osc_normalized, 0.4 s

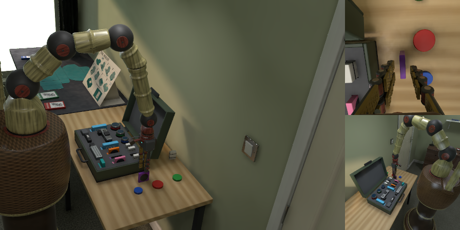R 542 -156 96, 0 0 -100, -11 -99 0, 31. Base. Camera -272 -1371 1209, 54 69 -48, 82 -57 10

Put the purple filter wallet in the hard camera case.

[-0.001, 0.009, -0.033, 0.000, 0.000, 0.000, 0.52, 0.000, 0.000, 0.000]
